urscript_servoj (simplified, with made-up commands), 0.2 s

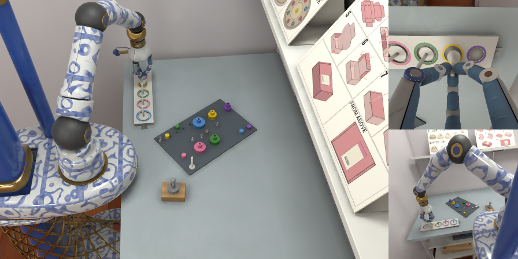R joints -71 43 -4 88 4 49 5, 257 486 77, 0 0 -100, 50 87 0, 3, tips 0 -11 146, 9 4 145, -7 3 146. Torso joints 554. Base. Camera 337 -819 1220, 7 65 -76, 99 -10 0
servoj([-1.2386, 0.7549, -0.0743, 1.5376, 0.0647, 0.8497, 0.0905])
rq_move(250)
set_thumb([0.000, -0.011, 0.146])
set_index([0.009, 0.004, 0.145])
set_middle([-0.007, 0.003, 0.146])
set_torso([0.554])
set_base([0.000, 0.000, 0.0000])

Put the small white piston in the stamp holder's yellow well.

servoj([-1.2378, 0.7659, -0.0730, 1.5389, 0.0649, 0.8375, 0.0906])
rq_move(255)
set_thumb([0.000, -0.006, 0.143])
set_index([0.002, 0.000, 0.142])
set_middle([0.000, -0.001, 0.142])
set_base([0.000, 0.000, 0.0002])
